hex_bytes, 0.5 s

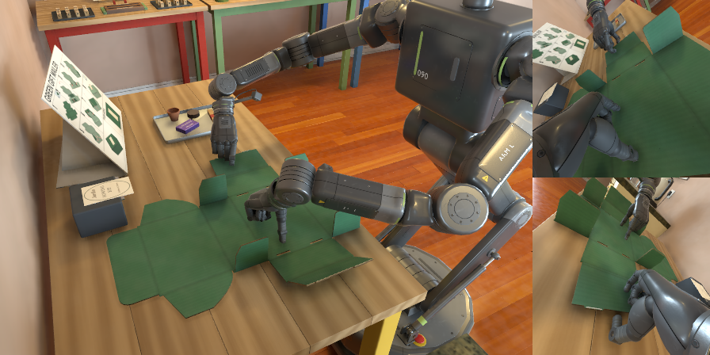R -108 678 1019, 1 100 -9, 10 -9 -99, 30, tips 16 16 107, 16 78 108, 6 44 75, -10 40 66, -21 39 60. L 4 667 721, 0 100 -2, 61 -2 -80, 57, tips 15 1 126, 14 -97 126, 6 -44 65, -10 -42 58, -22 -41 53. Base. Camera 1463, 0 59 81, 100 1 0

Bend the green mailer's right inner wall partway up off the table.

85A921652800800800AFC8008008008008008008008008008008008008008008007FC8058038008008006557FF8277FE8057D97F9800800820801801810800800800800800800
